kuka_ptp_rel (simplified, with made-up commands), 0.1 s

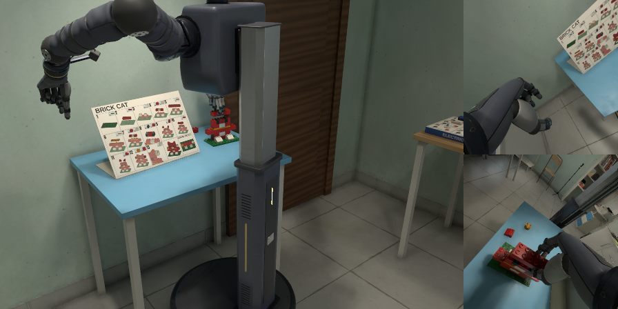R joints 41 65 -64 88 96 -98 -138, 354 -398 151, 0 0 -100, -92 39 0, 26, tips 15 26 124, 24 67 125, 7 68 125, -10 42 56, -22 42 51. L joints 62 129 -77 131 114 -37 -28, 291 449 373, 0 0 -100, -94 34 0, 31, tips 15 -15 124, 15 -78 125, 6 -43 74, -10 -40 66, -21 -40 59. Torso joints 830. Base. Camera -778 1125 722, 52 -76 -39, -82 -57 -1

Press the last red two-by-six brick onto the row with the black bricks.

R: PTP_REL {A1 -0.17, A2 -0.21, A3 -0.12, A4 -0.27, A5 -0.26, A6 0.17, A7 -0.37}
R: GRIP(11.0)
R: SET_thumb({thumb_x 1.0, thumb_y 4.5, thumb_z -3.0})
R: SET_index({index_x 0.0, index_y -2.5, index_z -1.0})
R: SET_middle({middle_x 0.0, middle_y -2.5, middle_z -1.0})
L: PTP_REL {A1 0.06, A2 0.07, A3 -0.06, A4 0.02, A5 0.05, A6 -0.01, A7 -0.09}
L: GRIP(30.8)
